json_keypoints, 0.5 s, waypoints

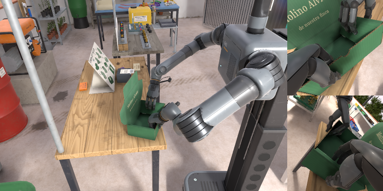R 454 -233 857, 7 6 -100, 25 96 8, 43, tips 17 17 124, 26 76 124, 6 77 124, -15 76 121. L 429 -60 837, -13 -18 -98, -89 46 3, 0, tips 17 -38 123, 24 -53 125, 6 -51 124, -13 -47 120. Base. Camera 451 848 1655, 5 -83 -55, -100 -4 -3
{"right": {"points": [445.1, -240.7, 976.9, 445.8, -263.2, 854.9, 461.7, -202.9, 859.9], "thumb": [16.9, 17.4, 123.6], "index": [26.2, 76.4, 124.4], "middle": [5.6, 76.7, 124.4], "ring": [-15.2, 76.4, 121.0]}, "left": {"points": [444.0, -39.0, 954.5, 420.0, -55.5, 837.6, 437.7, -64.7, 837.0], "thumb": [17.1, -38.3, 122.8], "index": [24.0, -52.9, 125.2], "middle": [5.6, -51.3, 124.1], "ring": [-12.6, -47.1, 120.5]}, "base": [0.0, 0.0, 0.000]}

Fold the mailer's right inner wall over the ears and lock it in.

{"right": {"points": [445.6, -244.9, 970.3, 446.1, -265.4, 848.8, 460.3, -211.8, 852.6], "thumb": [17.0, 25.3, 123.6], "index": [26.3, 77.2, 124.3], "middle": [5.6, 77.7, 124.7], "ring": [-14.9, 73.6, 121.1]}, "left": {"points": [443.6, -39.3, 950.6, 419.0, -55.2, 833.8, 436.7, -64.5, 833.0], "thumb": [20.3, -67.4, 108.8], "index": [22.0, -27.0, 111.2], "middle": [5.6, -49.8, 123.3], "ring": [-12.6, -44.9, 119.4]}}
